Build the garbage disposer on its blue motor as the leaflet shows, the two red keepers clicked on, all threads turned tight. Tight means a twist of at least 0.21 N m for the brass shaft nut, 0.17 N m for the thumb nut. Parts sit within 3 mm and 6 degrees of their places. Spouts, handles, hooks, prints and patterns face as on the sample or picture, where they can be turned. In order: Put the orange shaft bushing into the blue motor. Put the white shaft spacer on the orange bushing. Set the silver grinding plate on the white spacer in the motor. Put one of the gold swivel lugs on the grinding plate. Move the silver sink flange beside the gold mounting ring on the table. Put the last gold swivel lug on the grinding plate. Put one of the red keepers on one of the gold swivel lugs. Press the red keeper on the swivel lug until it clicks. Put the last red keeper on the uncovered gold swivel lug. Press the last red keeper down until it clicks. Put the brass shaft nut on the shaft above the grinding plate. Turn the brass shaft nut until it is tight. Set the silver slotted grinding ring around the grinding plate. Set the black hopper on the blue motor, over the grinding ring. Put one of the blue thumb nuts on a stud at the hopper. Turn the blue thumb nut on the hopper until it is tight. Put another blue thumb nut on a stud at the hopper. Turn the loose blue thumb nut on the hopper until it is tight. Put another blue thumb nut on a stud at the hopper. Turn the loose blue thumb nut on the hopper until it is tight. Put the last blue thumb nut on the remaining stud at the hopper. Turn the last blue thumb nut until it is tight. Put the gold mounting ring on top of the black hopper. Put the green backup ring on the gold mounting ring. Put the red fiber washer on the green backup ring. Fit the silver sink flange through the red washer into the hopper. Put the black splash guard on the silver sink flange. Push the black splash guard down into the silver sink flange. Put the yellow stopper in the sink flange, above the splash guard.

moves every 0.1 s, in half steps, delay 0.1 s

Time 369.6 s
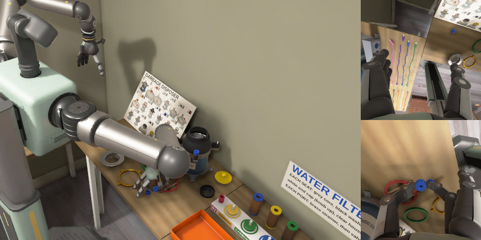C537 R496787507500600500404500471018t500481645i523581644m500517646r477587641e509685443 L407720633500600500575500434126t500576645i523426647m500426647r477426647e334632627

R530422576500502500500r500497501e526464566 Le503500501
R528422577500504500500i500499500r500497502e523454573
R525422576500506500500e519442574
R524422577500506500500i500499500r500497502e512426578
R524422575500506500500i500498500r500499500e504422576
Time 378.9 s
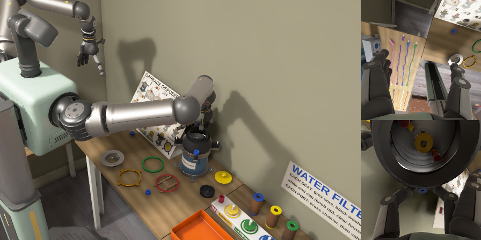C537 R544756571500595531400499502017t500482645i523599632m500516646r477603629e516667481 L407720633500600500575500434126t500576645i523426647m500426647r477426647e334632627

R500498519
R494498528
R498498534m500496500
R506498532502504499500
R512498526501508497500m500490498
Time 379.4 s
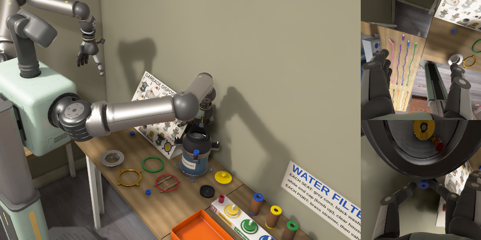C537 R544756577500595531400499504024t500481645i523600632m500523648r477603629e515667486 L407720633500600500575500434126t500576645i523426647m500426647r477426647e334632627

R499498513501500497500m500489498
R469498501500480500500m500489497
R464496488500478500500m500493498
R483496480500492500500m500498499
R496498476500502500500m500503501
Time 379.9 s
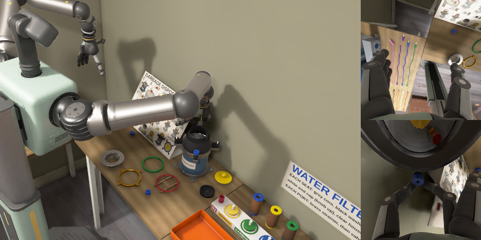C537 R541756579499595531400500496015t500479646i523600632m500512646r477603629e515667488 L407720633500600500575500434126t500576645i523426647m500426647r477426647e334632627

R498500471t500504499m500504501
R491500468t500506498m500504501
R482500469t500507497e500496478
R494498480500506500500t500508497
R524498496500512500500t500508497
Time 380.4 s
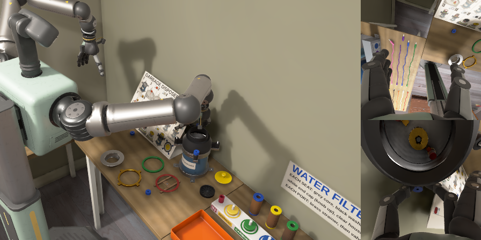C537 R540756572499595531400500498020t500479646i523600632m500516647r477603629e516667481 L408720633500600500575500434126t500576645i523426647m500426647r477426647e334632627

R534498512500512500500
R515500519t500500501
R499498524500502500500t500498501
R498498530m500495499
R507500529502504499500m500492498
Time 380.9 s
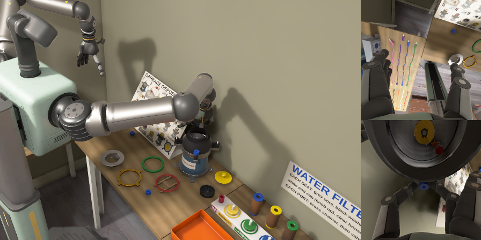C537 R544756575501595531400499504022t500483644i523600632m500523648r477603629e516667485 L407720633500600500575500434126t500576645i523426647m500426647r477426647e334632627

R512500523502508499500m500490498
R499498513500498500500m500489497
R469498501500480500500m500489497
R465496489502478499500m500491497
R483496480502492499500m500499500
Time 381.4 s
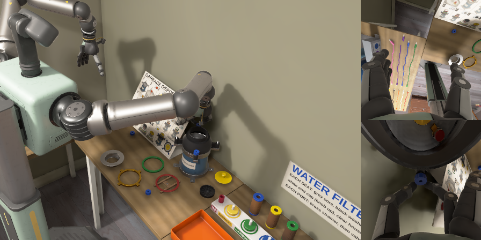C537 R542756579498595531400499497014t500482645i523600632m500513646r477603629e515667489 L407720634500600500575500434126t500576645i523426647m500426647r477426647e334632627

R495498474500504500500t500501500m500503501
R497500469m500505501
R491500468t500505499m500504501
R483500470t500507498
R495498482498504501500t500508498
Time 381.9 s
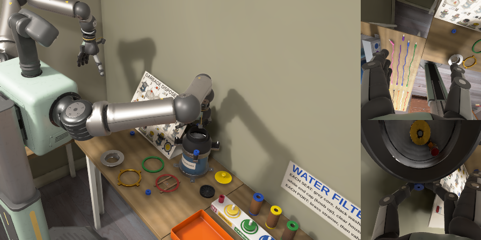C537 R540756572499595532400500498022t500477646i523600632m500517647r477603629e516668481 L408720633500600500575500434126t500576645i523426647m500426647r477426647e334632627

R524498496500510500500t500509497
R533498510500512500500t500505498m500499500e498496527
R515500519t500501500
R499498524t500498501m500498500
R498498530m500495499
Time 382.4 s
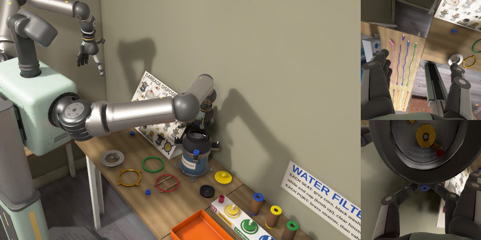C537 R544756573500595531400499504020t500484644i523600632m500522648r477603629e516667484 L407720633500600500575500434126t500576645i523426647m500426647r477426647e334632627

R507500529501504497500m500492498
R512500523500508500500m500490497
R499498513500500500500t500499500m500489497
R471498500501480497500m500489497
R465496489501478497500
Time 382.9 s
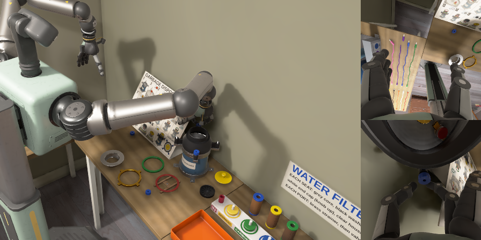C537 R544757580500595531400499503016t500482645i523600632m500516646r477603629e515667490 L407720634500600500575500434126t500576645i523426647m500426647r477426647e334632627

R483496480500492500500m500499500
R496498476501502502500m500504501
R497500469
R491500468498502501500t500505498m500504501
R482500469t500507498
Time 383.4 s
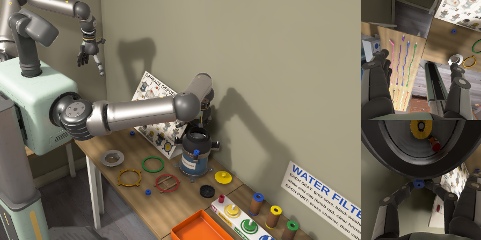C537 R541756575499595532400500497021t500477646i523600632m500516646r477603629e516667484 L408720634500600500575500434126t500576645i523426647m500426647r477426647e334632627

R481498479t500508498
R487498491t500508498m500500501
Rt500508498m500499500
Rm500499500
hold
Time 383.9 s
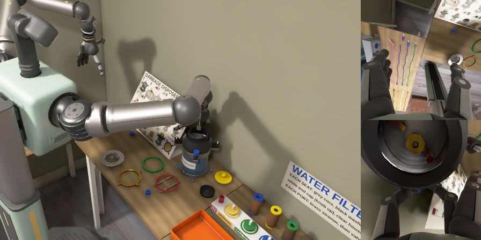C537 R539756571499595531400500498016t500483645i523600632m500517647r477603629e516667480 L407720633500600500575500434126t500576645i523426647m500426647r477426647e334632627

R509498503500504500500
R531498508500512500500t500503499
R535498513500512500500
R514498517t500498501
R498498523502502499500t500496501
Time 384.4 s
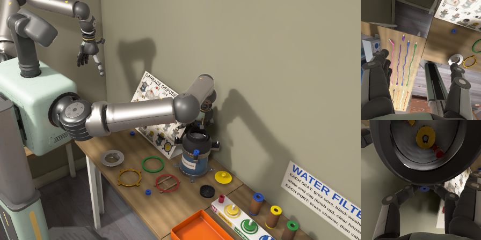C537 R544756573500595530400499504017t500486644i523600632m500521648r477603629e516668483 L407720633500600500575500434126t500576645i523426647m500426647r477426647e334632627

R500498529
R507500529502504499500t500496501m500493498
R512500523502506499500m500490497
R499498513499498498500m500489497
R471496500499482498500m500489497e497490507
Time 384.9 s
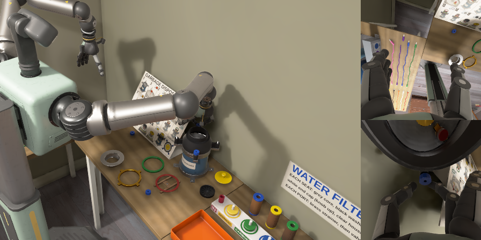C537 R545757580501595531400499506021t500482645i523600632m500520647r477603629e515668489 L407720634500600500575500434126t500576645i523426647m500426647r477426647e334632627

R464496488502478499500e499490491
R483498480502492499500m500499500
R496500476500502500500m500504501
R497500469498504501500t500504499
R491500468t500506498m500504501
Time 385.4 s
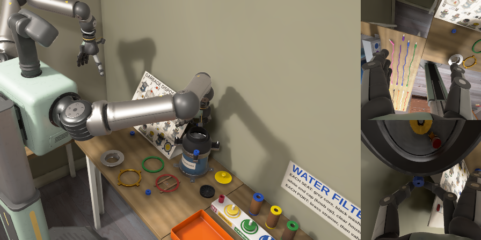C537 R541756577499595532400500497020t500477646i523600632m500515646r477603629e515666486 L407720634500600500575500434126t500576645i523426647m500426647r477426647e334632627

R483500470
R495498482500504500500t500508497m500501500
R524498496500512500500t500509497
R533498510498514501500t500507498
R515500519t500501500
